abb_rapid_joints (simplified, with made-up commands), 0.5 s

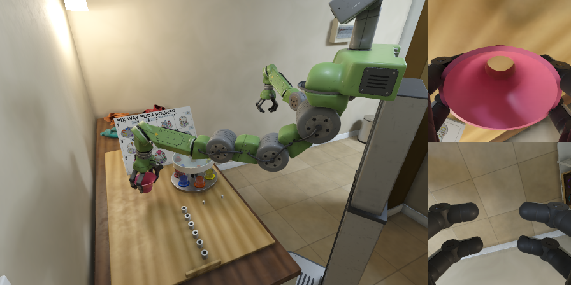R joints 34 15 83 17 118 151 42, 495 -479 194, 0 0 -100, 75 66 0, 34, tips 19 -25 130, 18 25 130, -18 24 130, -18 -25 130. L joints 18 42 36 21 37 -109 -68, 687 379 96, 16 1 -99, -8 100 0, 60, tips 18 43 146, 18 -33 145, -18 -39 145, -18 39 145. Torso joints 734. Base. Camera -23 894 719, 50 -74 -46, -83 -55 -1
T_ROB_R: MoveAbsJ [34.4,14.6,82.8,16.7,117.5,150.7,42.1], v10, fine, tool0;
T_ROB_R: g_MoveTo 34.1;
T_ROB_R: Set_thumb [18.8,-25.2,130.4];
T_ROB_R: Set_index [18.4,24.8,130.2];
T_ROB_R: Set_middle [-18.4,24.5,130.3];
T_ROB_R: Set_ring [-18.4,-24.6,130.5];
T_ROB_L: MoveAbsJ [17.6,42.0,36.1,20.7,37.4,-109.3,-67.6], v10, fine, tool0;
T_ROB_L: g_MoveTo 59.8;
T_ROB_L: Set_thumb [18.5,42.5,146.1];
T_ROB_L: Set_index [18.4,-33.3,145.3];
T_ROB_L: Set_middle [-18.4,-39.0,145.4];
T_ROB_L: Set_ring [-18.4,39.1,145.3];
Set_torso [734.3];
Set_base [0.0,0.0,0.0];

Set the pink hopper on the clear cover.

T_ROB_R: MoveAbsJ [34.3,14.6,82.7,16.8,117.6,150.7,42.1], v10, fine, tool0;
T_ROB_R: g_MoveTo 34.2;
T_ROB_R: Set_thumb [18.8,-25.8,130.4];
T_ROB_R: Set_index [18.4,25.6,130.6];
T_ROB_R: Set_middle [-18.4,24.7,130.4];
T_ROB_R: Set_ring [-18.4,-24.9,130.6];
T_ROB_L: MoveAbsJ [10.9,28.8,62.5,19.6,46.8,-127.8,-50.3], v300, fine, tool0;
T_ROB_L: g_MoveTo 45.0;
T_ROB_L: Set_thumb [18.3,35.9,145.5];
T_ROB_L: Set_index [18.4,-25.5,144.4];
T_ROB_L: Set_middle [-18.4,-24.4,143.6];
T_ROB_L: Set_ring [-18.4,24.7,143.7];
Set_base [0.0,-0.1,0.0];
